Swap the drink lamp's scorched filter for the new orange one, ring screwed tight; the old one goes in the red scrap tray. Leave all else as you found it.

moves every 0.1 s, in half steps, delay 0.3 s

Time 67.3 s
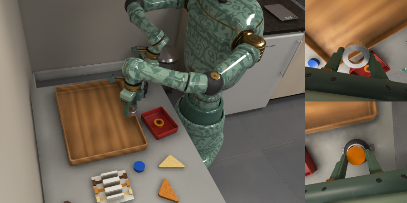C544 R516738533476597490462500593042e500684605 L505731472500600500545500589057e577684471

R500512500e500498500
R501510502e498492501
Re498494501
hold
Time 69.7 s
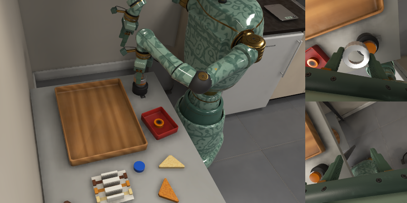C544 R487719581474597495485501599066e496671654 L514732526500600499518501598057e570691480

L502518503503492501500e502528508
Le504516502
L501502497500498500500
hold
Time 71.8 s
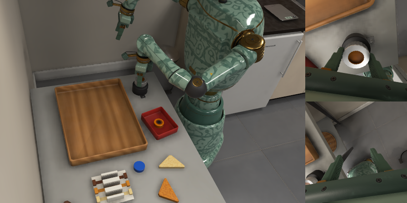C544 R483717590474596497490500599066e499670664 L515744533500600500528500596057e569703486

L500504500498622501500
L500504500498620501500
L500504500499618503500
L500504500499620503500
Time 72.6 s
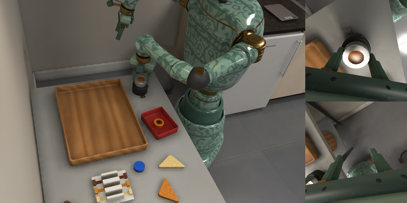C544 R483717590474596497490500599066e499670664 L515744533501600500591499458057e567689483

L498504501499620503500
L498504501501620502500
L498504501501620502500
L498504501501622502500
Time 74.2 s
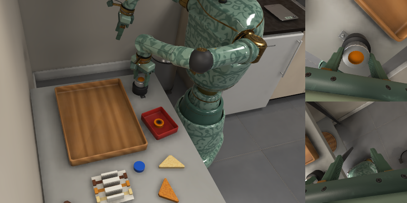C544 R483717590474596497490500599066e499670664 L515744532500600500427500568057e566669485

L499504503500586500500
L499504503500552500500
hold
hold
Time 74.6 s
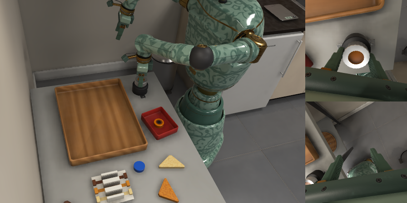C544 R483717590474596497490500599066e499670664 L515744532500600500510500599057e566666486

L501504502500502500500
hold
L501504502500502500516
hold
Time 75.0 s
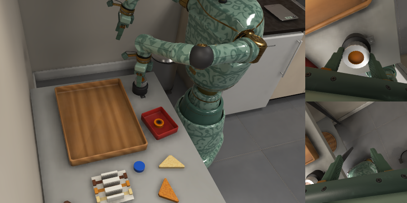C544 R483717590474596497490500599066e499670664 L515744532500600500525500597057e566666486

L499502503500500500500
L500498500
L502498499500494500500
L502500499500466500500
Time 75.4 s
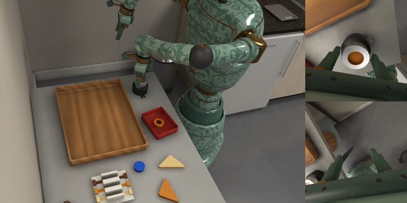C544 R482718590474596497490500599066e499670664 L515744533500600500526500597073e565666486

L501500502500432500500
L501498502500404500500
L500498500500388500500
L502500499500384500500
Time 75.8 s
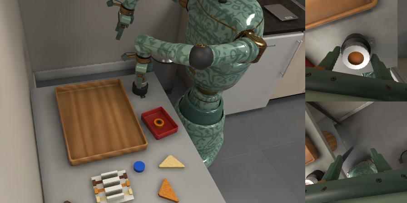C544 R482717590474596497490500599066e499670664 L515744533500600500508500600073e565666486

L503500501501382502500e502518492
L501498502501380502500
L500498500500380500500
L502500499500382500500
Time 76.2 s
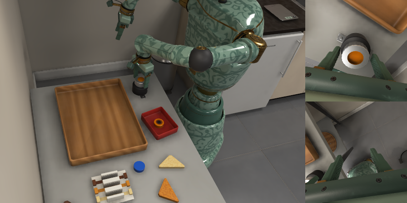C544 R482717590474596497490500599066e499670664 L515744533500600500440501580073e566668486

L500500500500382500500
L503500501502380499500
L500498500500380500500e503526494
L500498500500382500500
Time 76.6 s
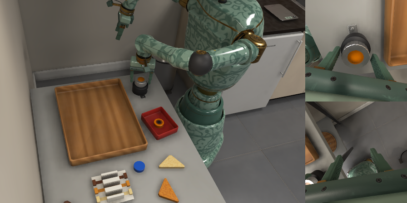C544 R482718590474596497490500599066e499670664 L515744533500600499400500504073e566672484

L503500501500382500500
L503500501500382500500
L500500500500382500500
L500500500500382500500
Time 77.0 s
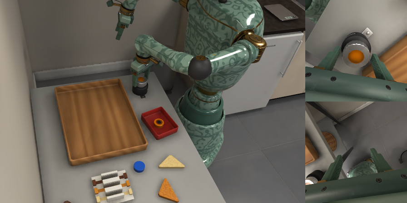C544 R482717590474596497490500599066e499670664 L515744533500600500444500417073e566677483

L502500499500382500500
L503498501500380500500
L501498502500380500500
L500500500500382500500
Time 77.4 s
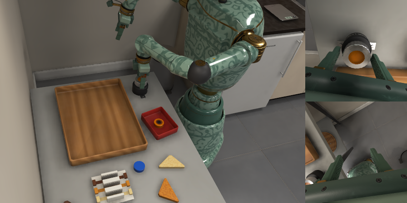C544 R482718590474596497490500599066e499670664 L515744533500600500518500402073e567681483

L500500500500384500500
L501498502500382500500e502534503
L501498502500380500500
L502500499500382500500
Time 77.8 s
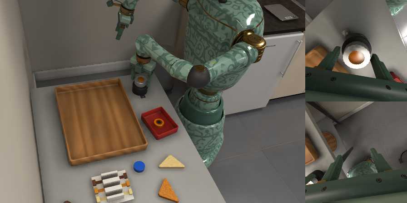C544 R482718590474596497490500599066e499670664 L515744533500600500593500462073e567687482

L502500499500384500500
L501500502502382499500
L500500500502384499500
L502500499500396500500
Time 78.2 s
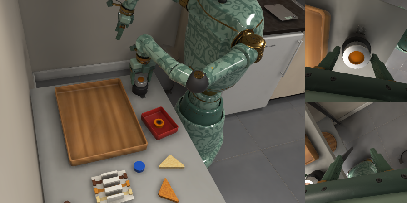C544 R482718590474596497490500599066e499670664 L515744533500600500587500549073e568694483

L502498499498416501500e504542514
L501498502500450500500
L501500502
hold
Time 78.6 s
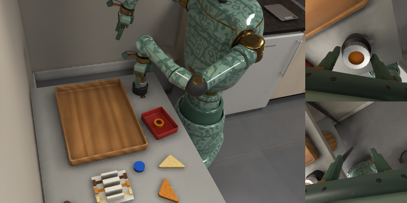C544 R482718590474596497490500599066e499670664 L515744533500600500524500597073e568700485

hold
L500500500500500500461
hold
hold
hold
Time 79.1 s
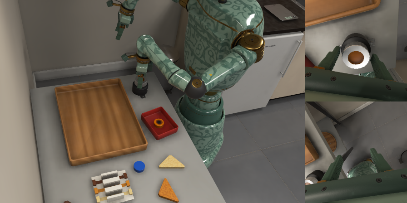C544 R482717590474596497490500599066e499670664 L515744533500600500510500600073e569704486

L503498501500520500500
L501498502500554500500
L501498502498584501500
L501498502498606501500
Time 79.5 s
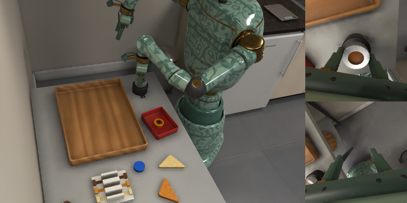C544 R482718590474596497490500599066e499670664 L515744533500600500509500600058e569704487

L501498502498614501500e497458488
L501498502498618501500
L501498502498618501500
L501498502498620501500
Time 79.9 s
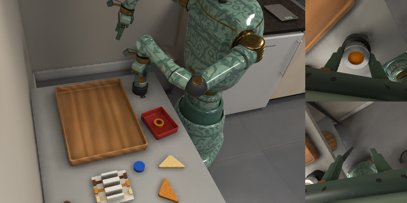C544 R482718590474596497490500599066e499670664 L515744533500600500562500579058e568700485

L500498500498618501500
L500498500499618503500
L500498500499618503500
L500498500499620503500
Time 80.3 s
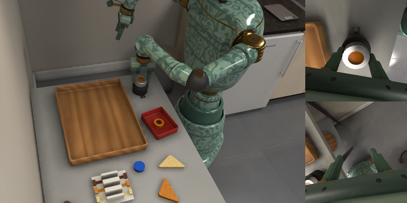C544 R482718590474596497490500599066e499670664 L515744533501600500599499512058e567691483

L500498500499618503500
L498498501501620502500
L498498501501620502500
L498498501501618502500
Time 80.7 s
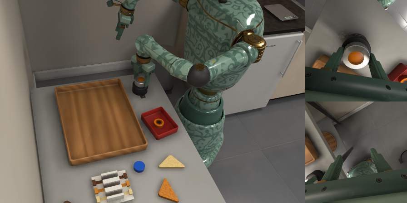C544 R482718590474596497490500599066e499670664 L516744533501600500564499423058e567684483

L498498501501620502500e500484500
L498498501501618502500
L498498501501618502500
L498498501501618502500
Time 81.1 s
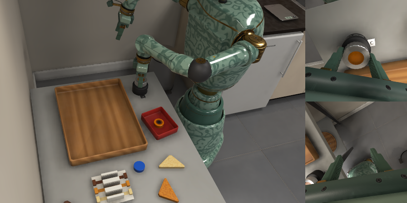C544 R483717590474596497490500599066e499670664 L516744532501600499491500400058e566678483

L498498501500618500500
L498498501500618500500
L498498504500620500500
L498498504500620500500
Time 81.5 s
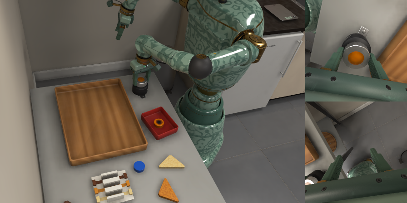C544 R483717590474596497490500599066e499670664 L515744532500600500411500455058e566674483

L499498503500618500500
L499498503500618500500
L499498503500618500500
L499498503501618502500
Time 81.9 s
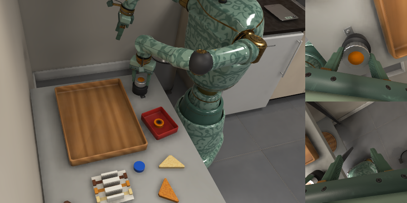C544 R483717590474596497490500599066e499670664 L515744532500600500409500541058e566670485

L499498503501610502500
L499498503501596502500
L499498503501568502500
L499498503501532502500
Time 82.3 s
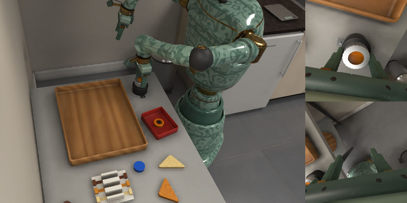C544 R482718590474596497490500599066e499670664 L515744532500600500475500597058e566667486

hold
hold
L499498503501500502515
hold
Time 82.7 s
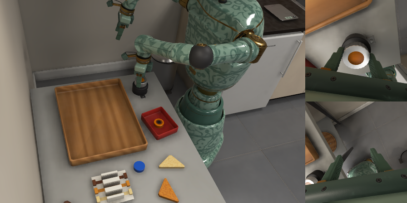C544 R482718590474596497490500599066e499670664 L515744533500600500525500597058e565666487

L500498500500498500500
hold
L502500499500494500500
L501500502500464500500
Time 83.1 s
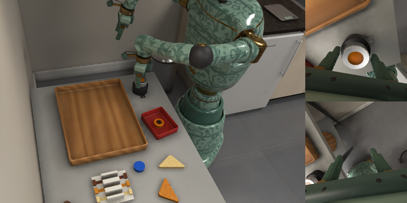C544 R482718590474596497490500599066e499670664 L515744533500600500526500597073e565666487

L501498502500430500500e501512495
L503498501500406500500
L502500499500390500500
L502500499500384500500
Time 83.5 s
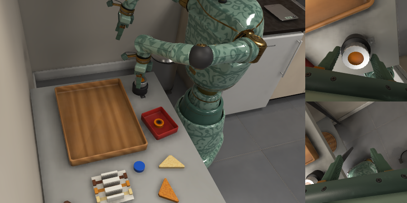C544 R482718590474596497490500599066e499670664 L515744533500600500514500599073e565666487

L500500500500382500500
L501498502500380500500
L503498501500382500500
L503500501501382502500
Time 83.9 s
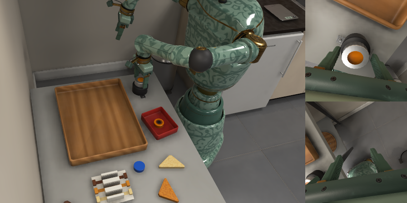C544 R482718590474596497490500599066e499670664 L515744533500600500440500580073e566669485

L502500499501380502500
L502500499500382500500e501522495
L500498500500382500500
L501500502500382500500
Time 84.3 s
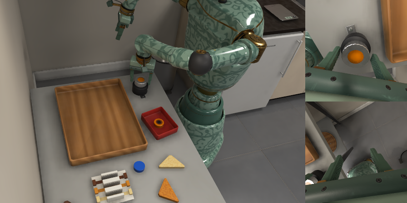C544 R482718590474596497490500599066e499670664 L515744533500600500400500503073e566672484

L500500500500382500500
L500500500500380500500
L502498499500382500500
L503500501500382500500
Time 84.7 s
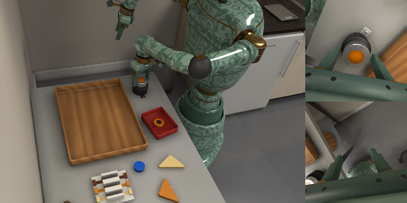C544 R482718590474596497490500599066e499670664 L515744533500600500435500424073e566676483

L501498502500382500500e502532499
L501500502500382500500
L502500499500382500500
L502500499500382500500
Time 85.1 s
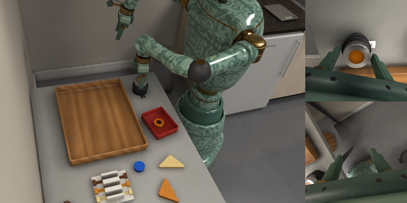C544 R482718590474596497490500599066e499670664 L515744533500600500519500402073e567681483

L500498500500382500500
L501500502500384500500
L501500502500382500500
L502500499500380500500
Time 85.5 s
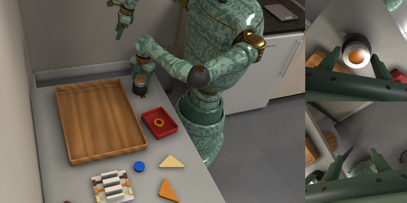C544 R482718590474596497490500599066e499670664 L515745533500600500588500453073e567687483

L502498499500380500500
L501498502500382500500
L501500502500384500500
L500500500501398502500
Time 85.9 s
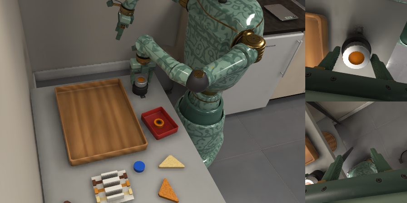C544 R482718590474596497490500599066e499670664 L515745533500600500596500528073e568694483

L500500500501414502500e506546515
L502500499500450500500
hold
hold
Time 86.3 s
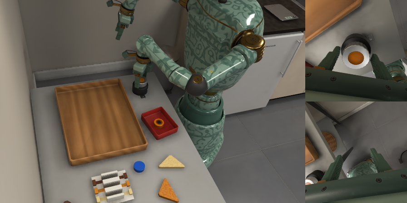C544 R482718590474596497490500599066e499670664 L515745533500600500531500595073e568700485

L500498500500502500462
hold
hold
hold
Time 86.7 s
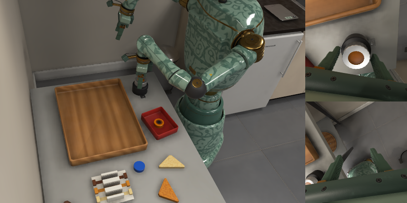C544 R482718590474596497490500599066e499670664 L515745533500600500509500600073e569704486

L500498500500504500500
L500498500500528500500e499500498
L500498500500558500500
L500498500500588500500
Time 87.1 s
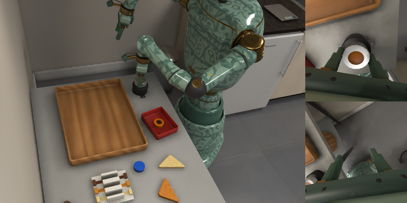C544 R482718590474596497490500599066e499670664 L515745533500600500510500599058e569704486

L501498502500608500500e496458486
L501498502498618501500
L500498500498618501500
L500498500498618501500
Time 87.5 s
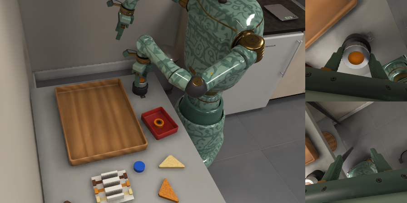C544 R483717590474596497490500599066e499670664 L515745533500600500557500582058e568702485

L500498500498618501500
L500498500498620501500
L500498500498618501500
L500498500499618503500
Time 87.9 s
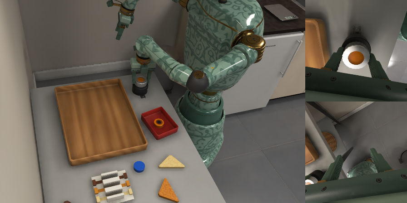C544 R483717590474596497490500599066e499670664 L515745533501600500600499507058e568693483

L498498501499618503500
L498498501499618503500
L498498501499620503500
L498498501501618502500
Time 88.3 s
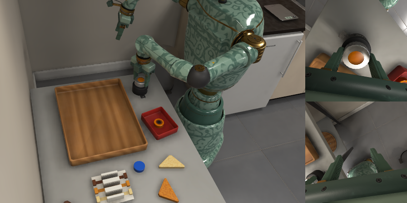C544 R482718590474596497490500599066e499670664 L516745533501600500568499427058e567686482

L498498501501620502500
L498498501501618502500
L498498501501618502500
L498498501500618500500
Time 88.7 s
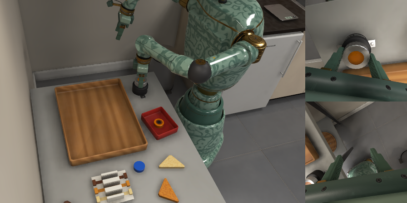C544 R483717590474596497490500599066e499670664 L516745532500600500486500401058e567680483

L498498501500618500500
L498498501501618502500
L499498503501620502500e499490503
L499498503499620503500
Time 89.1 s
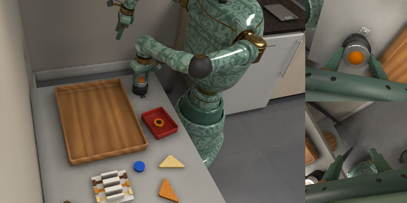C544 R483717590474596497490500599066e499670664 L515745532500600500414500449058e566675483

L499498503499618503500
L499498503501618502500
L499498503501618502500
L499498503501620502500
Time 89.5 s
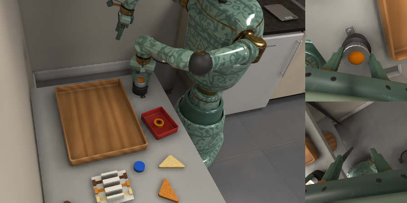C544 R482718590474596497490500599066e499670664 L515745532500600500407501536058e566672484

L499498503501616502500
L499498503501598502500
L499498503501576502500
L499498503501560502500
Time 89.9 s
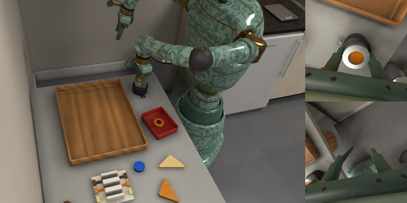C544 R482718590474596497490500599066e499670664 L515745532501600500469501595058e566668486

L501498502500542500500
R501498502 L503498501500522500500
L503498501500508500500
hold
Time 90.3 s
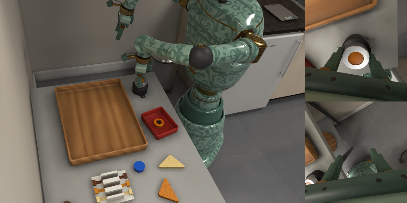C544 R482718590474596497490500599066e499670664 L515745533500600500519500598058e565666486

hold
L501498502500504500527
hold
hold
hold
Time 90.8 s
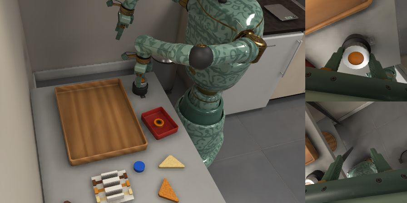C544 R482717590474596497490500599066e499670664 L515745533500600500524500597057e565666486

L502490499500496500500
L502472499500486500500
L502448496500474500500
L503428494500466500500
